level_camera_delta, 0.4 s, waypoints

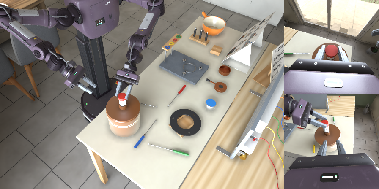R -250 880 736, 76 59 -28, -35 0 -94, 32. L -103 913 717, -31 58 -75, -93 0 38, 42. Base. Camera 1987, 0 78 62, 100 0 0

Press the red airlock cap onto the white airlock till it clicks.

R500500500 L501497501500500500518 B500500500
